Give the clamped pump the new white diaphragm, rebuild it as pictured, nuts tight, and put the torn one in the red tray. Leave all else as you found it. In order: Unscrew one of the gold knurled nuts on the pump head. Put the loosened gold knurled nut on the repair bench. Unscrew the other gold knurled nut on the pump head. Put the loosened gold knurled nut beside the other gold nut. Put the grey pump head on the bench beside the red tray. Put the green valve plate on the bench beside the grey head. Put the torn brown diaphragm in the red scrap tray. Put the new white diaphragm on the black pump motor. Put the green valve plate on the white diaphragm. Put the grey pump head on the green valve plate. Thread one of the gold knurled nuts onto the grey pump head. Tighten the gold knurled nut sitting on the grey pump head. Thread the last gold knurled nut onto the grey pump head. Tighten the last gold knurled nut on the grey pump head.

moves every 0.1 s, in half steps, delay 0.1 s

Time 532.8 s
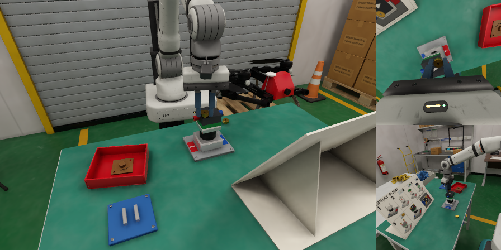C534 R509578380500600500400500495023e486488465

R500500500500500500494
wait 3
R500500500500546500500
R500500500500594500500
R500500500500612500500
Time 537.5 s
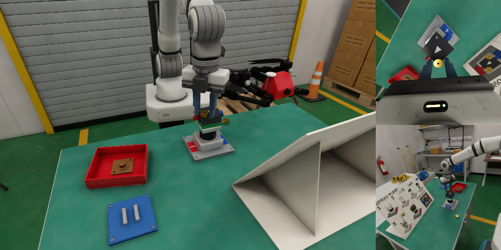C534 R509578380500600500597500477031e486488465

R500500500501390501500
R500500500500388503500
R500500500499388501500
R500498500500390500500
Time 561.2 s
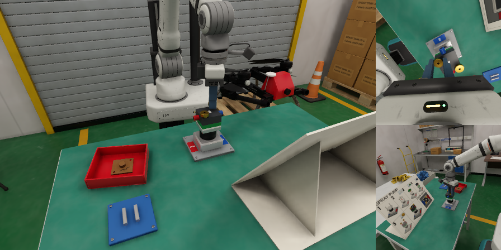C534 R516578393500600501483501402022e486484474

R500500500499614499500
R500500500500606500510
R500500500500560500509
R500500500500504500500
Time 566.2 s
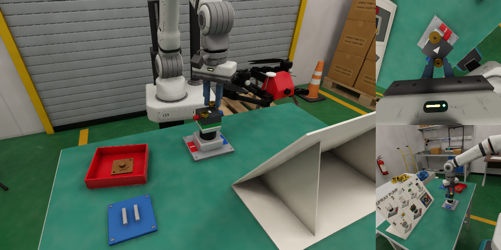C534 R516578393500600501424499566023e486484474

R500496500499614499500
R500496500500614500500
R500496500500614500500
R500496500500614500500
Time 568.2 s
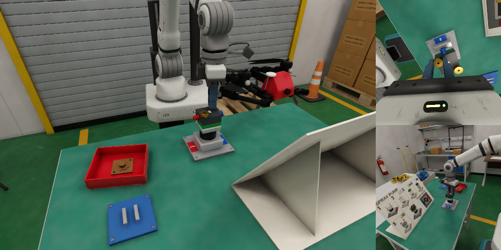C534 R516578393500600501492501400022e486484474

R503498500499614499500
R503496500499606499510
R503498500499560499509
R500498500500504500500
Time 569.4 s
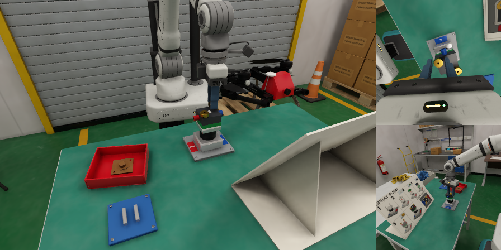C534 R516577394500600500530500405031e486484474

R500500500499390501500
R500500500499390501500
R500498500500390500500
R500498500501390501500
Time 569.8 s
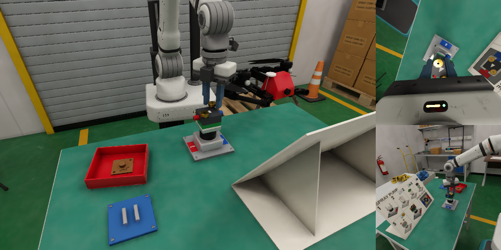C534 R516578394500600500590500456031e486484475

R500500500501388501500
R500500500500388500500
R500500500500390500500
R499500501500390500500
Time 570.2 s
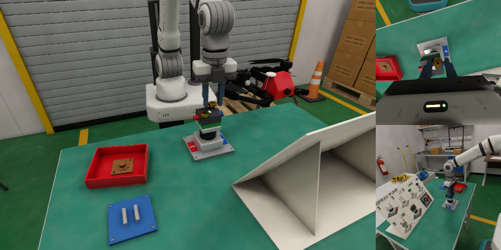C534 R516577393500600500597500526031e486484474

R500500500500390500500
R500500500499390501500
R500500500499388501500
R500498500500388500500
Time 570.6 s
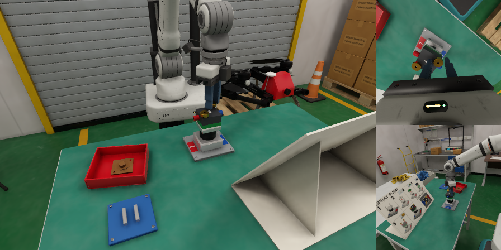C534 R516578393500600500548500588031e486484474

R500498500500390500500
R500500500500390500500
R500500500499388501500
R500500500499388501500
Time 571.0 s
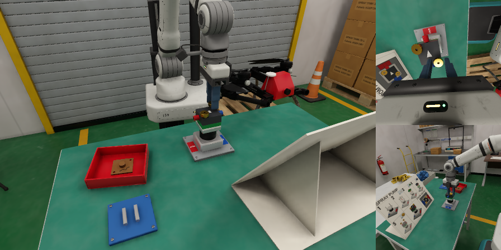C534 R516577394500600500469500595031e486484474

R499500501500390500500
R500500500501390501500
R500500500500390500500
R500500500500396500487
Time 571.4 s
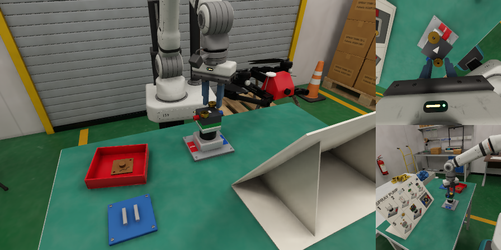C534 R516578393500600501405500533031e486484474

R499498501500426500500
R500498500500462500500
R500500500500486500500
hold
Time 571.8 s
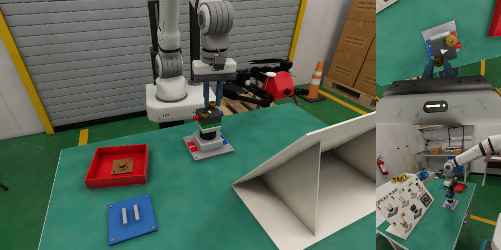C534 R516577394500600501401500487023e486484474

R500500500500500500493
R500500500500500500504
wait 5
R500502500
hold
hold
R500502500500546500500
R500502500500592500500
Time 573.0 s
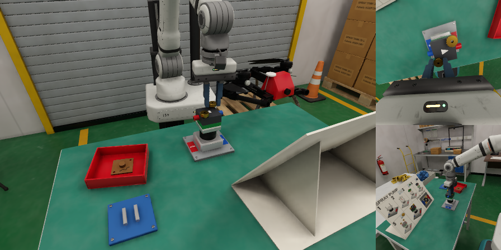C534 R516577393500600500401500490023e486484474

R500502500500612500500
R500502500500614500500
R500502500500616500500
R500502500500616500500
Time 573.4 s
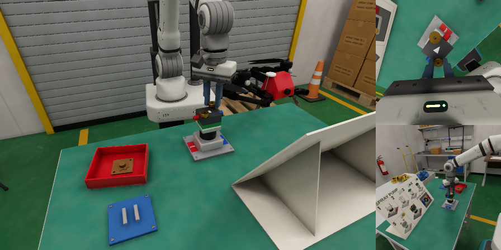C534 R516578393500600500418500557022e486484474

R500502500500614500500
R500502500500614500500
R500502500500614500500
R500502500499614499500
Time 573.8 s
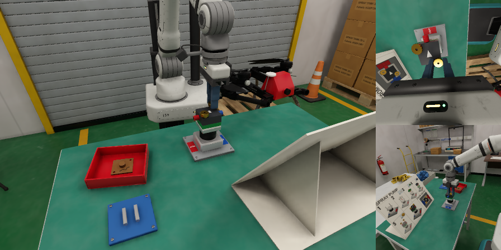C534 R516578393500600501498499600022e486484474

R500502500499614499500
R500502500500614500500
R500502500500614500500
R500502500500616500500
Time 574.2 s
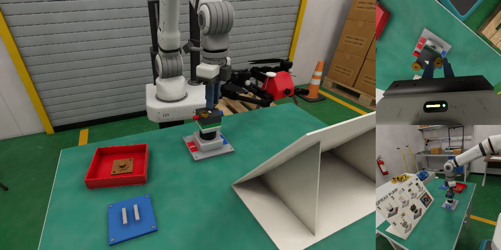C534 R516578393500600500572500569022e486484474

R500502500500616500500
R501502501499614499500
R501502501499614499500
R501502501500614500500
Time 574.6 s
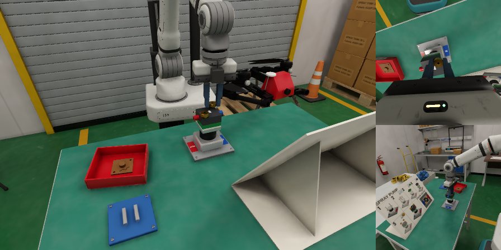C534 R516578393500600500600500503022e486484474

R501502501501614499500
R501502501500614497500
R501502501500614497500
R501500501499614499500
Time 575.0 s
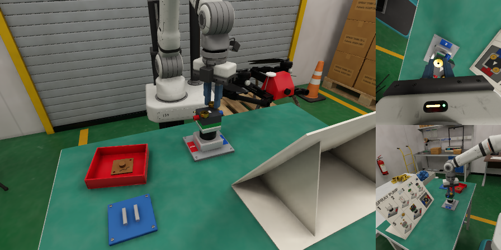C534 R516578393500600500561500421022e486484474

R501500501500614500500
R501500501500614497500
R501500501499614499500
R501500501500614500500
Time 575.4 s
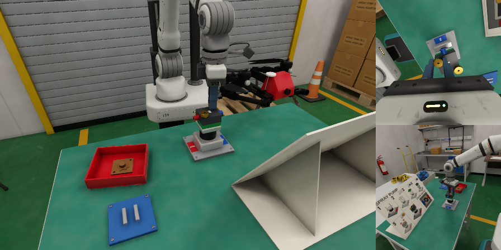C534 R516578393500600500482500402022e486484474

R501500501500614500500
R501500501499604499510
R500500500499558499509
R500500500500504500500
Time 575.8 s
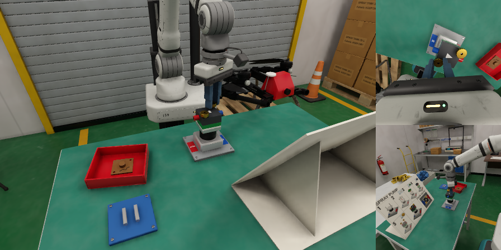C534 R516578394500600500419500441025e486484474

R500500500500450500500
R500500500500410500500
R500500500500392500500
R500500500500388500500
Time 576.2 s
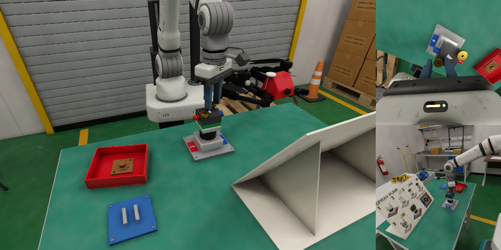C534 R516578394500600500451500413031e486484474

R500500500500388500500
R500498500500390500500
R500500500500390500500
R500500500500390500500
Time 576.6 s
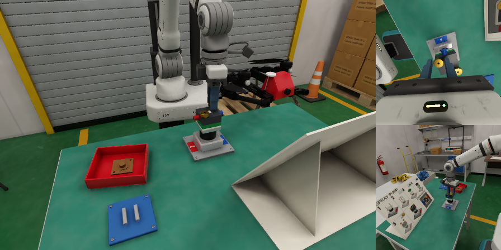C534 R516578393500600500530500405031e486484474

R500500500500388503500
R500500500499388501500
R500500500500390500500
R500498500501390501500
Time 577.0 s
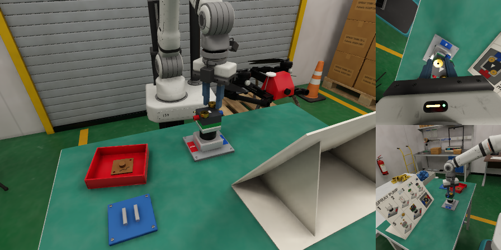C534 R516578393500600500585500448031e486484474

R500500500501390501500
R501500501500390500500
R499500501500388500500
R500500500500388500500
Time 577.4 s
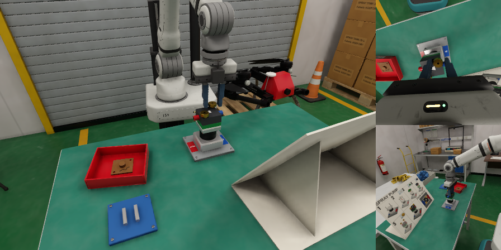C534 R516578393500600500597500526031e486484474

R500500500500390500500
R500500500500390500500
R500498500499390501500
R500500500499388501500
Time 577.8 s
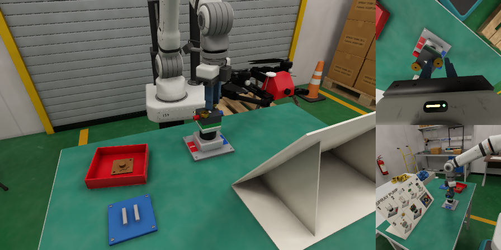C534 R516578394500600500547499588031e486484474

R500500500500388500500
R500500500500390500500
R500500500500390500500
R500500500499390501500
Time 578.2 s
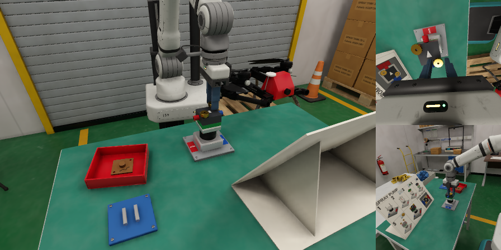C534 R516578393500600500468500595031e486484474

R500500500499390501500
R500498500500388500500
R500498500501388501500
R500500500500396500487
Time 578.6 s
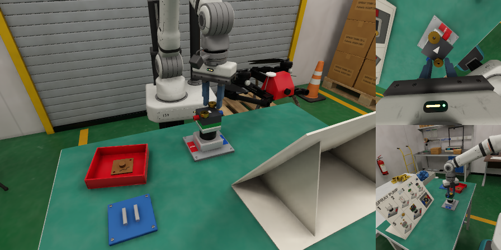C534 R516578393500600500409500542031e486484474

R500502500500428500500
R499500501500462500500
R500500500500484500500
hold
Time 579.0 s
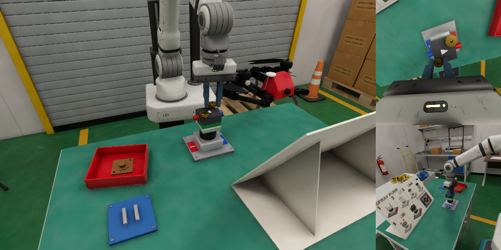C534 R516578393500600500401500488023e486484474

R500500500500500500492
hold
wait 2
R500500500500548500500
R500500500500594500500
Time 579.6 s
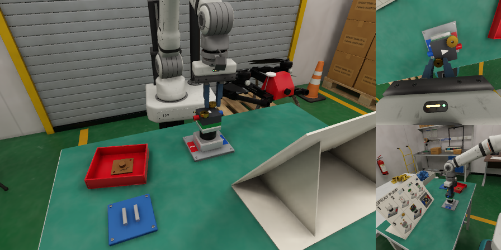C534 R516578393500600500400500499023e486484474

R500500500500612500500
R500500500500612500500
R500500500500614500500
R500500500499614499500
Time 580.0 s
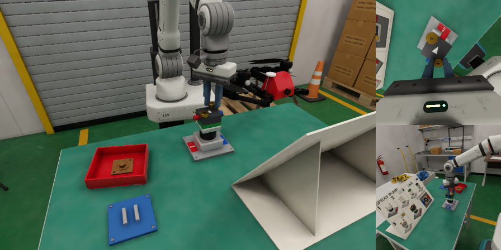C534 R516578393500600501424499565023e486484474

R500500500499614499500
R500500500500614500500
R500500500500614500504
R501500501500614500500
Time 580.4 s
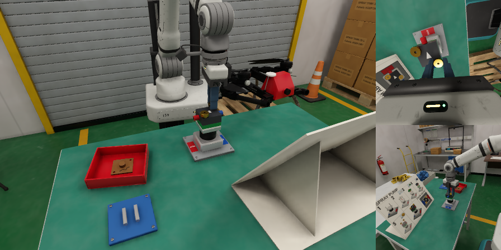C534 R516578393500600500509500600022e486484474

R501500501500614500500
R501498501499612499500
R500500500499612499500
R500500500499614499500
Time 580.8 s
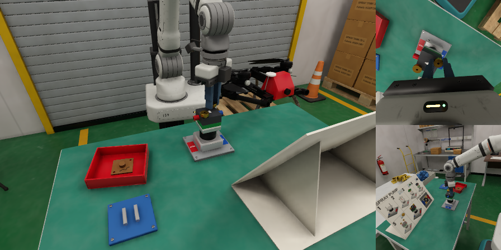C534 R516578393500600500579500561022e486484474

R500500500500614500500
R500498500500614500500
R500498500499614499500
R500498500499614499500
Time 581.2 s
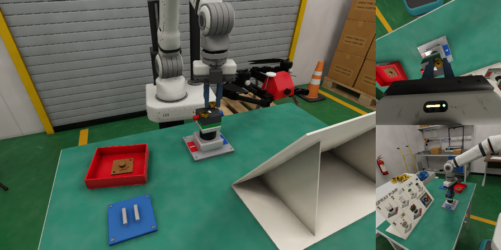C534 R516578393499600500600501492022e486484474

R500498500499614499500
R500498500499614499500
R500498500499614499500
R500498500499614499500
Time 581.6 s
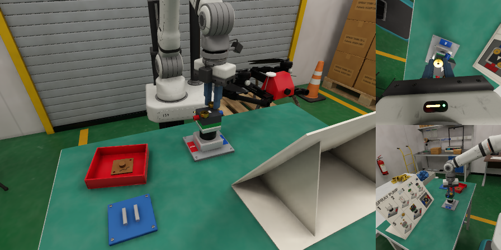C534 R516578393499600500552501415022e486484474

R500498500499614499500
R500498500499614499500
R500498500499614499500
R500498500499614499500
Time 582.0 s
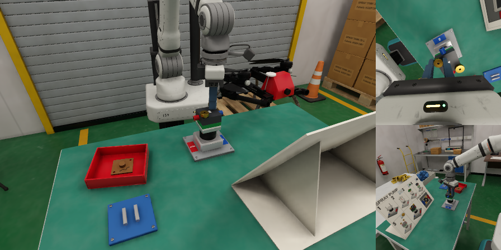C534 R516578393499600501482501402022e486484474

R500498500499614499500
R500498500499604499510
R500498500499558499509
R500498500500504500500
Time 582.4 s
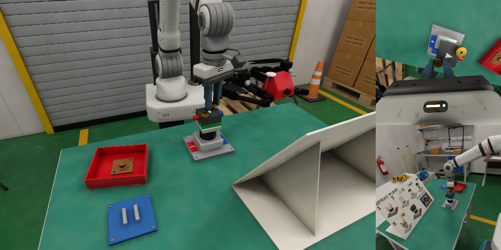C534 R516578393500600500418500443030e486484474

R501500501500448500500
R501502501500408500500
R500500500500390500500
R500500500499388501500
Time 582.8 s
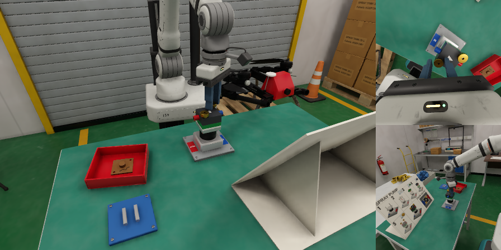C534 R516578394500600501451501413031e486484474

R500500500500388500500
R499500501500386500500
R499500499500386500500
R500500500500388500500
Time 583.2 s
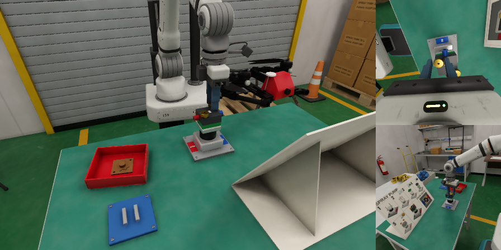C534 R516578393500600500542500409031e486484474

R500498500500388500500
R500498500500386500500
R500500500500386500500
R500500500499388501500
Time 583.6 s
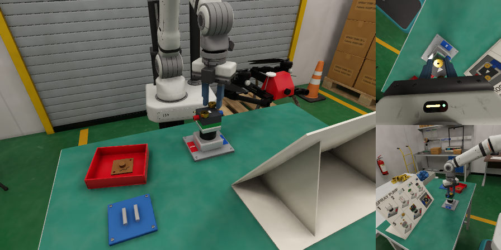C534 R516578393500600500592500460031e486484474

R500500500499388501500
R501500501501388501500
R500500500501388501500
R500500500500386500500
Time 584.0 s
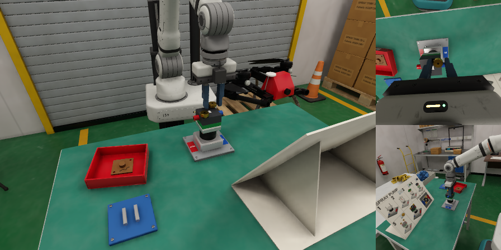C534 R516578393500600501587500549031e486484474

R499498501500386500500
R500500500500388500500
R500500500499388501500
R500500500499388501500
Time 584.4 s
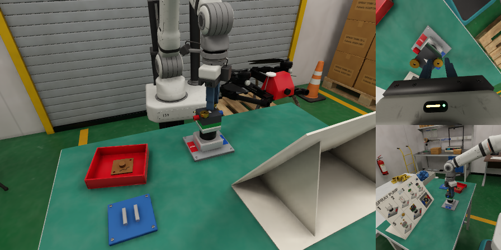C534 R516578393500600500522500597031e486484474

R500498500500386500500
R500500500500392500483
R500500500500426500500
R500500500500462500500
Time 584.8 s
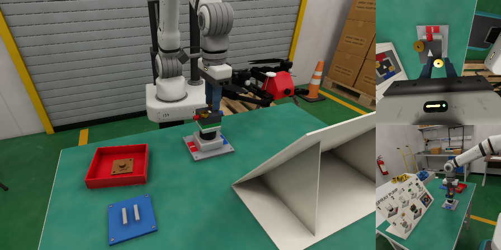C534 R516578394500600500452500588031e486484474

R500500500500486500500
hold
hold
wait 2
R500500500500544500490
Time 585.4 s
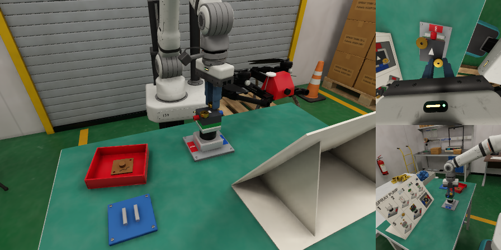C534 R516578394500600500447500585022e486484474

R500500500500586500500
R500500500500604500500
R500500500500606500500
R500500500500608500500
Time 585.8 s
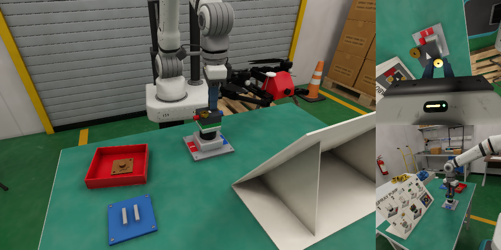C534 R516578393500600500504500600022e486484474

R500500500500608500500
R500500500500606500500
R500500500500606500500
R499500501500606500500
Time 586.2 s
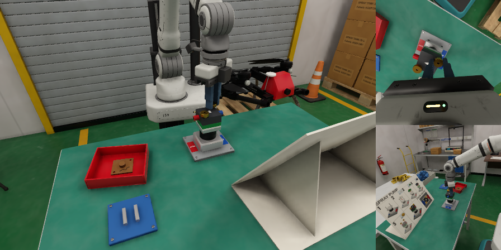C534 R516578393500600500573500568022e486484474

R500500503499606499500
R501500501499606499500
R501500501500608500500
R501500501501608499500
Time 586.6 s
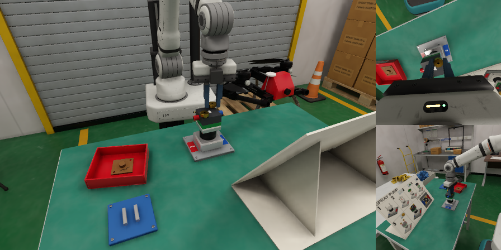C534 R516578393500600500599500486022e486484474

R501500501501606499500
R501498501499606499500
R501498501499606499500
R501498501500606497500
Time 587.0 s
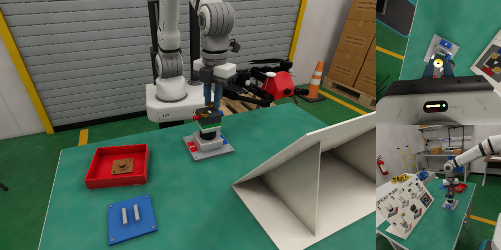C534 R516578393499600500568501427022e486484474

R501498501500608497500
R501498501499608499500
R501498501500604500500
R500500500500466500500
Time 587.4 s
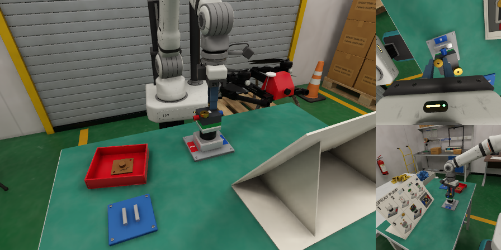C534 R516578393500600500499500400022e486484474

R500500500500424500500
hold
hold
hold
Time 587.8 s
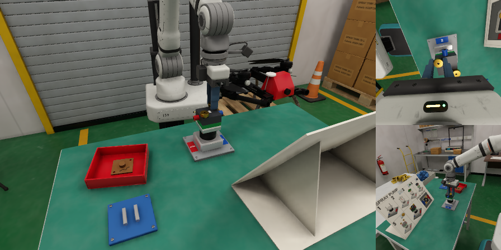C534 R516578393500600500522500402022e486484474

R500500500500498500522
hold
hold
hold
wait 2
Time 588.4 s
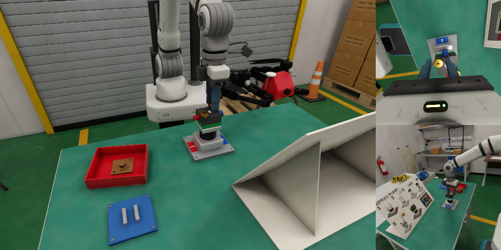C534 R516578393500600500523500403044e486484474

hold
hold
R500482500
R500464500497498497536
R500448503490498488500
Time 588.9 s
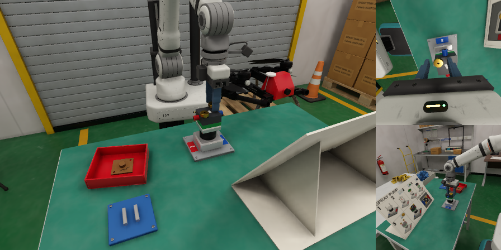C534 R516577393500600500523500403044e486484474

R500440508481500477500
R497440519476500470500
R494446530476500470500
R490452540475500471500
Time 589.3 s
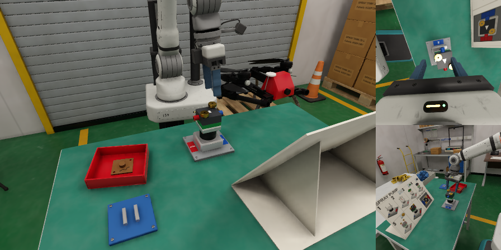C534 R516565395515598488523485404067e481481487

R488454546475500471500
R485454552476500470500
R485456549478500471500
R488462543479500475500
